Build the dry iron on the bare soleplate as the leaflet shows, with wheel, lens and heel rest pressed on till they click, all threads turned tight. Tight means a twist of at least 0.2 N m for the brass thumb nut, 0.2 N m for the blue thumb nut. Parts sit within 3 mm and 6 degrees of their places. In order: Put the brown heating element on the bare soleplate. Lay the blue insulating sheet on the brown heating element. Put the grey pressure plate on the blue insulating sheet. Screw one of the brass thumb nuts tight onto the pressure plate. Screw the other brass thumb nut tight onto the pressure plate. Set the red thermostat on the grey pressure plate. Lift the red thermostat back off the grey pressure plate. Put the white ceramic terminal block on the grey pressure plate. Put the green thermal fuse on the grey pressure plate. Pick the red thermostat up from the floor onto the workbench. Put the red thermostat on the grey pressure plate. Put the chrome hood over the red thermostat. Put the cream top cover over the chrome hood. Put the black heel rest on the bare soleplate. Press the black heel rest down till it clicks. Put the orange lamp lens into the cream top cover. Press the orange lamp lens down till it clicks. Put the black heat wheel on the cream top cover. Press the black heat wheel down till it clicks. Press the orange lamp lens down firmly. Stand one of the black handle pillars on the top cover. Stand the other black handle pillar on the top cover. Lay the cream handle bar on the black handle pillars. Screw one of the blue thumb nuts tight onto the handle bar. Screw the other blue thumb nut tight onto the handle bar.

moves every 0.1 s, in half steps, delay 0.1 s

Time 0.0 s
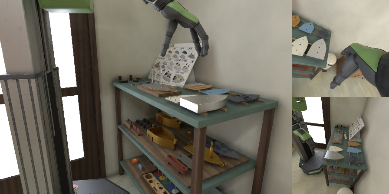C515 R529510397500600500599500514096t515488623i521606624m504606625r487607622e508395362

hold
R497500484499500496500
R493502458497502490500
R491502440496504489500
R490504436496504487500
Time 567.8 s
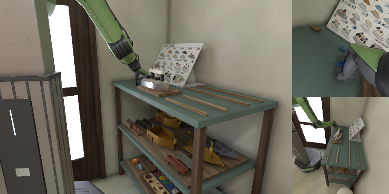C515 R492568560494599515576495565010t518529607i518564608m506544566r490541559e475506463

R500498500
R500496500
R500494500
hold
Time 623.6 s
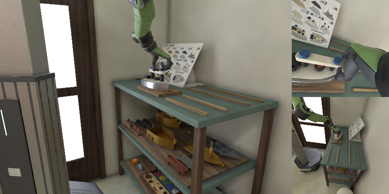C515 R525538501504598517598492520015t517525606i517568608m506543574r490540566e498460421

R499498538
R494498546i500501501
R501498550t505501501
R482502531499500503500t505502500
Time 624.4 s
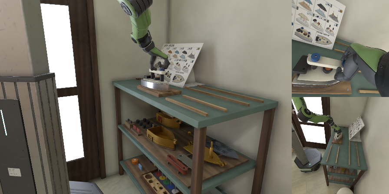C515 R520538507502598517598494521015t518526607i517569608m506543574r490540566e493467424

R501502456498502501500
R521500474499502498500i500495498
R543496497502500493500i500494498
R528496521i500498499
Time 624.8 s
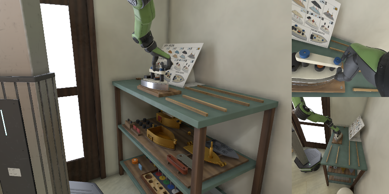C515 R525538501504598517598492520015t517526607i517568607m506543574r490540566e498460421

R499498538
R494498548t502500500i500501500
R499498551
R483504533499502503500t506502499
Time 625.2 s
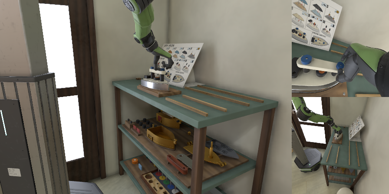C515 R525537508505598517598491520017t514524607i517568607m506543574r490540566e495466425

R461506508498500507500
R473504481t501501500
R498498461500500500500t499500500
R503498455
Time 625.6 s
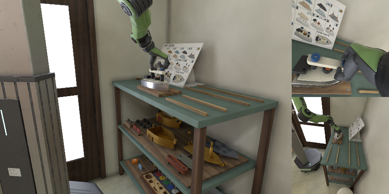C515 R520538507502599517598494521016t518526606i518570608m506543574r490540566e494466423

R500502454498502501500
R525502467499502498500i499497500
R548502487503502495500i499496500
R529498518
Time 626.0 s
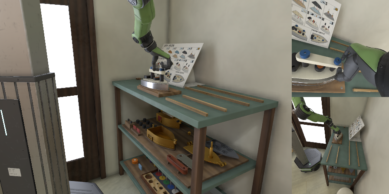C515 R526538501504598517598492520015t517525606i517569608m506543574r490540566e499460421

R497498537
R492498549
R496496554
R474498544501500504500t510500502i500501500
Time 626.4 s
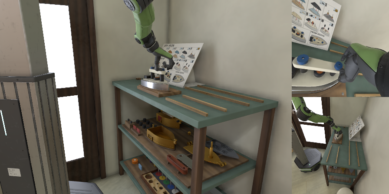C515 R526538505505598517598492519015t506526604i517568608m506543574r490540566e496464423

R453502530500498506500
R469502508t515499503
R500500473t503500501
R505496450500502500500t499500500
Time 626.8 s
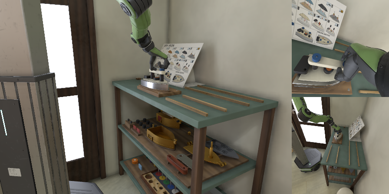C515 R520538508502599516598494521016t519525607i517569608m506543574r490540566e494466423

R502498447
R523500467499502498500i500496499
R544496499502502493500i500496499
R527498525
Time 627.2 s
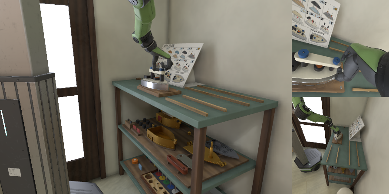C515 R524538500504598517598493520016t517525607i517569608m506543574r490540566e498460420

R497500539500500500500
R492498547t502500500
R501496548502498499500t507500501
R494500527502492499500t511500501
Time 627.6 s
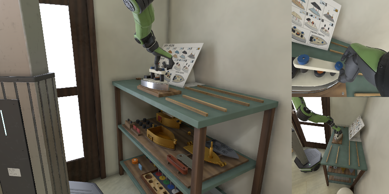C515 R526537505505598517598491519015t506526605i517568608m506543574r490540566e495465424

R483504505501484502500t513500501
R486504502501480502500t515500501
R492502496500482500500t509501500
R498500492
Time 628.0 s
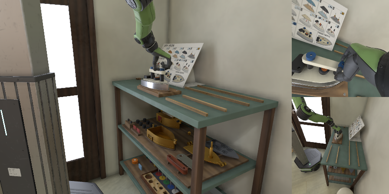C515 R523538507502598518594492532015t521526606i517568608m506543574r490540566e498461422

R500500494
R501500497t496500500
Rt494499500
Rt495504500i501496500
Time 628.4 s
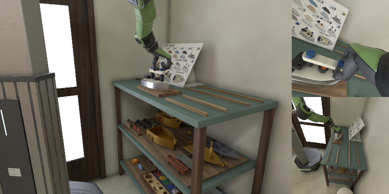C515 R523538506502598518594492533015t520526606i517568608m506543574r490540566e498461421

R499500498t497505500i500495500
Rt499504500i501495500
R501500497t499501500i500499500
R502500499500502500500t500506497i502491496m500500499r500500499
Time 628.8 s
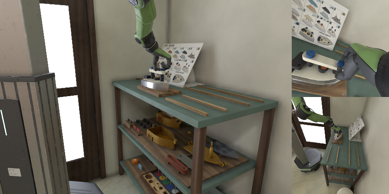C515 R523538505502598518594492533010t518529606i518565608m506543574r490540566e498460421

R499500498498518501500t501516492i503483490m500500497r500500497
R499500498499536503500t503523488i505478485
R499500498499558504500t503523488m500500497r500500497
R499500496500576506500t504524487i505476485m500500497r500500497
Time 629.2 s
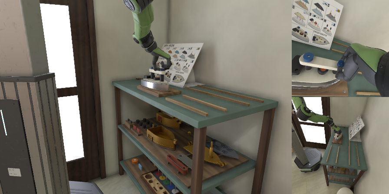C515 R523538505505599517599494509009t517530606i518564608m506543571r490540562e494467424

R499500496500586506500m500500497
R499500498502584506500m500500497r500500497
R499502498501570504500
R499502498501552502500t505525485m500500497r500501497
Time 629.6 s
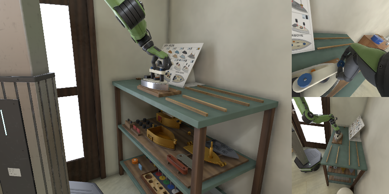C515 R523538505509599513589498454009t515530607i519564608m506543567r490540559e486478437

R499502496498528501500
R499502496498512501500
R498502494500504500500t508525485i504476484m500501498r500501499
hold
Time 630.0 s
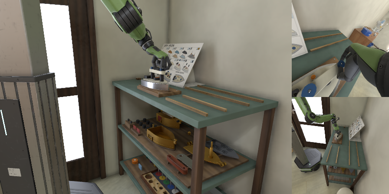C515 R523538505511599512583498444009t513530607i519564609m506544565r490542557e485479441

hold
Rt507519490i503481489m500501499r500501499
Rt502507497i501493497m500500501r500500499
R499502496t500499500i501501500r500499500
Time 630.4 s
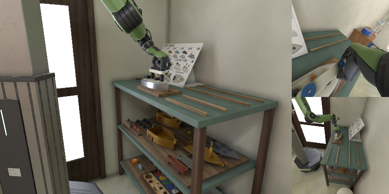C515 R523538505511599512583498444010t514530607i518564608m506545563r490543556e485479441

Rt500498500i501502500m500499501r500499501
Rt499496500i500504500
Rt499496501i499504500
Rt499496500
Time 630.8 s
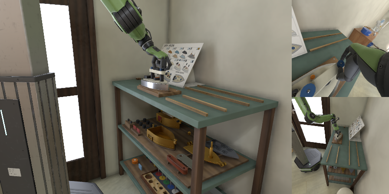C515 R523538505511599512582498443013t513527606i519567608m506544564r490542557e485479441

hold
hold
hold
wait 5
R501498502500482500500t499499501
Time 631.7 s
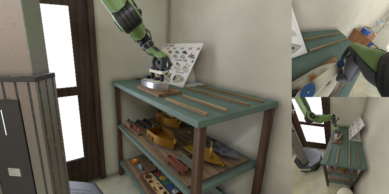C515 R523538505511599512582498443017t513524606i518569609m506544564r490542557e485479441

R501498502500462500500
R503500501499442498500t500500501m500500501r500500501
R502500499499426496500t501501500
R502500499500416494500
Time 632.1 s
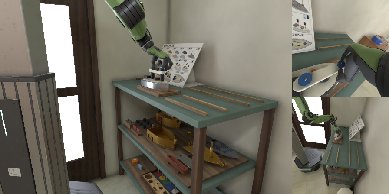C515 R523538505507599514598496480017t513524607i518569609m506544565r490542557e489474431

R500500500500418494500t502501500m500500501r500500501
R498500501501432496500t503501499m500500505r500499504
R499500503501452497500i499499499m500500506r500499506
R499500503502474499500t502500499m500500506r500499506
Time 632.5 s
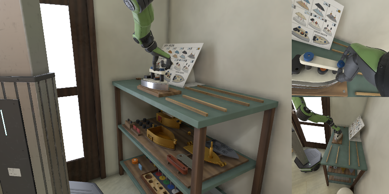C515 R523538505503599517595492530016t515525606i518569608m506544569r490541561e497462422

Rm500500504
Rt501500500m500500503r500500502
Rr500500502
Rt501503500i500496500
R500500500t501505500i501495500
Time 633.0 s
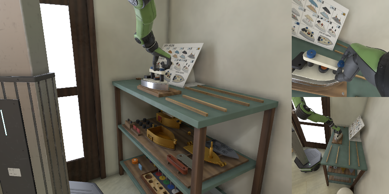C515 R523538505502598518594492533015t517525606i517568608m506544574r490540566e498461421

Ri501495500
hold
R500500500500502500500t500502499i500496498r500500499
R500500500500518500500t501512495i502487493m500500497r500500497
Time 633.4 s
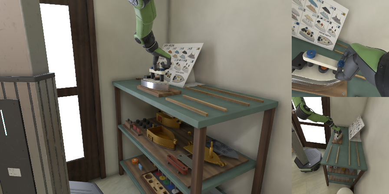C515 R523538505502598518594492533010t517529606i518565608m506544574r490540566e498461421

R499500498499536503500t502520489i504479487
R497500499499558504500t503523488i505478486m500500497r500500497
R499500498500576506500t505524487i505476485m500500497r500500497
R499500496500584506500m500500497
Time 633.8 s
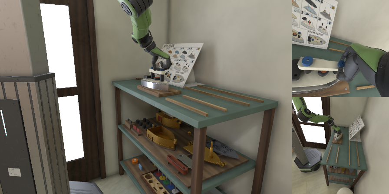C515 R523538506505599516600495502009t513530606i519564608m506544571r490540563e494467424

R497500497500584506500m500500497r500500497
R497498499501570504500m500500497r500500497
R497498499501550502500
R497500497500528500500t511523487m500500497r500501497
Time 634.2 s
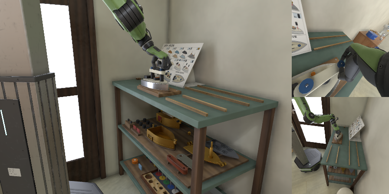C515 R523538505510599513585498448008t511531606i518564608m506544566r490540559e485479440

R497500497
hold
Rm500501498r500501499
Rt509518491i503481489m500501499
Rt504506497i501493497
Rt500499500i500501500m500499501r500499501
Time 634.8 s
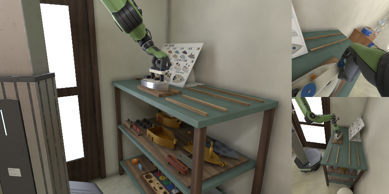C515 R523538505510599512583498444008t511531606i519564608m506545563r490542556e485479441

Rt500497500i500502500
Rt499496500i499504500
Rt499496500i499504500
hold
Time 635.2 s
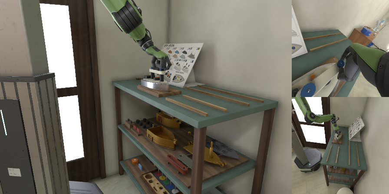C515 R522538505511599512583498444013t511528606i518567608m506544564r490541557e485480441

Rt503499500m500500504r500499503
Rt505499500i500500499m500500506r500499506
Rt505499500m500500506
Rt504500500m500500506r500500505
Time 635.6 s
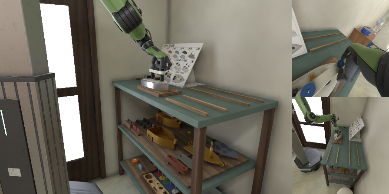C515 R522538505511599512582498443015t513526606i518569608m506543568r490540560e485480441

Rt502500500i499500500r500500503
Rr500500503
R500498500500496500500m500500501
R501498502500478500500
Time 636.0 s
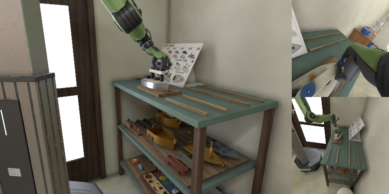C515 R523538505511599512583498444016t516525606i517569608m506543573r490540566e485479441

R503500501499452498500
R502500499499422496500
R502500499498404494500
R500500500500412494500
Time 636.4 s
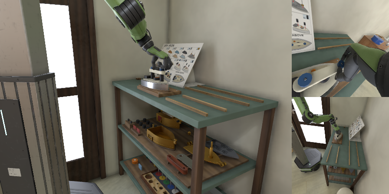C515 R523538505507599515598496483016t516525606i517569608m506543574r490540566e491471428

R499500503501434496500
R497500503501464497500
hold
hold
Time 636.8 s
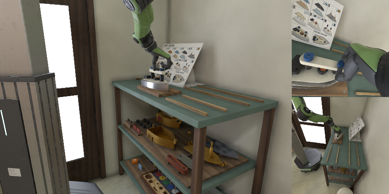C515 R523538505503599517597493523016t516525606i517569608m506543574r490540566e496464422

hold
Rt501504500i500496500
Rt501505500i501495500
Ri501495500
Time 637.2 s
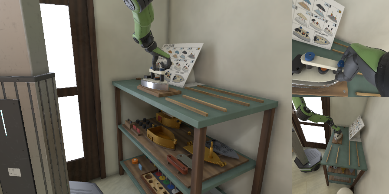C515 R523538505503598517597493523011t517528606i517566608m506543574r490540566e496464422

R500500500
Rt500501499i500496498
Rt501511495i502487493m500500498r500500497
Rt502519490i504480488m500500497
Rt503522488i505478486m500500497r500500497
Rt503524487i505476485m500500497r500500497
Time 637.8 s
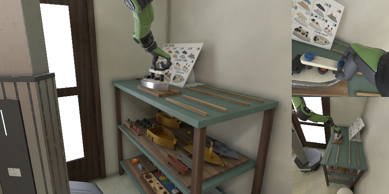C515 R523538505503599517597493523009t517530606i518564608m506543572r490540564e496464422

Rm500500497r500500497
R500500500500504500500m500500497r500500497
R500500500501520502500m500500497r500501497
R500500500499542503500
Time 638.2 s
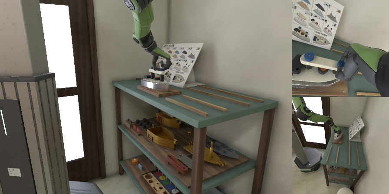C515 R523538505504598517598493518009t517530606i518564608m507543567r490540559e495465423

R500500500499570504500m500500497r500501497
R499502498500588506500
R499502496500580506500
R496502493501560504500t511523486m500501498r500501499
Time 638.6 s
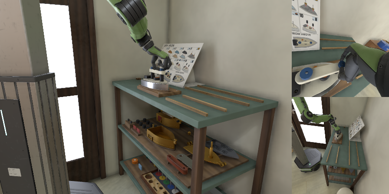C515 R523538506508599514594497466008t509531606i520564609m507543565r490541557e488476435

R495502491501534502500
hold
hold
Rt508517491i501482489r500501500
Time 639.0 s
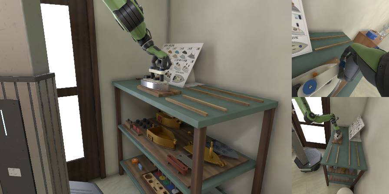C515 R523537506509599514588498453008t512531606i520563609m507544563r490542556e486478438

Rt502506497i500493497r500501500
Rt498499500i499501500r500499500
Rt496497500i497503500r500499500
Rt498495501i499504500
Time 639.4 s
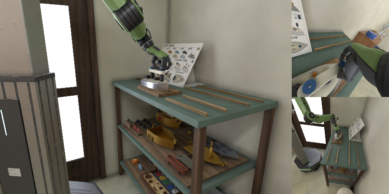C515 R523538506509599513588498453010t512530606i521565609m507544563r490542556e486478438

Rt498495501i499504499
Rt499497500
Rt503499499i498502499m500499505r500499504
Rt505500499m500500506r500498506
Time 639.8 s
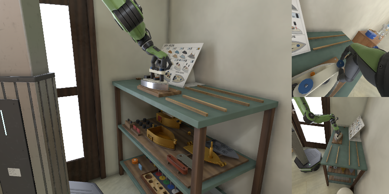C515 R522538505509599513588498452016t511525607i519569608m507544564r490542557e486478438

Rt505500500i498500500m500501507r500498506
Rt503500500m500500506r500499506
Rt502500500m500499505r500500504
hold
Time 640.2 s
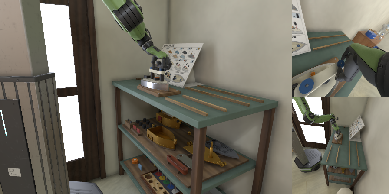C515 R522538505509599513588498452016t516525606i517569608m507544573r490540565e486478438

Rt501499500
R500498500r500500501
R500494500
R500488500499500498500
R498482501
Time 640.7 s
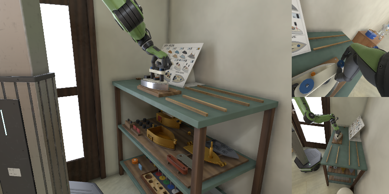C515 R522537505510599513588498452016t517525606i517569608m507543574r490540566e486478438

R489476504499500498500
R475468502t499496500i499504500
R458450488499496498500t498488504i498512504
R444436469499488496500t498485512i498519516
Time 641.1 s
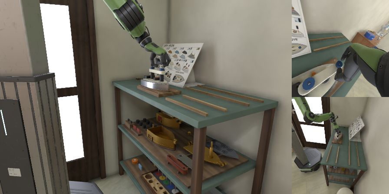C515 R519531505511599513588496453020t517522607i517571608m507543574r490540566e487477436

R431438455499480496500t499480516i499524516
R424446446500476500500t500474512i500522510
R423456449501476502500t501480505i500514501
R429462453499476504500t500489500i500508499
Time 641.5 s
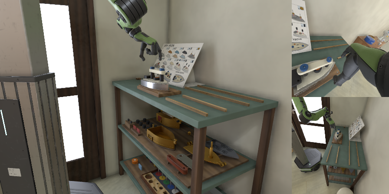C515 R504518495511598514594495466062t515495624i515601625m507543574r490540566e490470423

R440470462500480506500t499496499
R456478472499486504500t499498500
R474488485
R490498495499498503500
